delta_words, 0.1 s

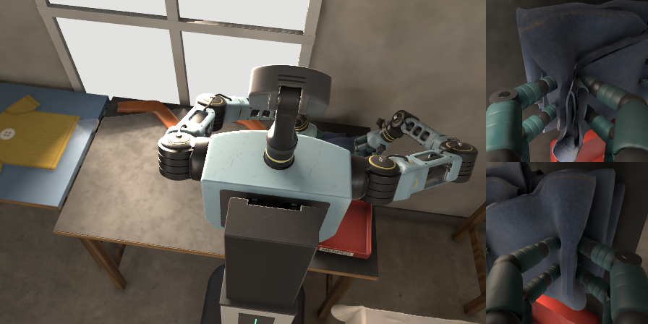R 462 1213 895, -45 89 6, 88 46 -11, 10, tips 18 -13 129, 19 13 130, -19 13 129, -19 -13 130. L 291 1208 914, 46 89 -6, 88 -46 -11, 16, tips 18 19 130, 19 -13 129, -19 -14 128, -19 18 131. Base. Camera 2048, 2 82 57, 100 -2 0

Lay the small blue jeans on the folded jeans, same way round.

R right 7 up 2 near 1 tipaway 0 open 36t501481501i500519501m500519501r500482500 L left 6 up 1 away 1 tipaway 0 open 29t501512501i500481502m500482503r500513500 B500500500
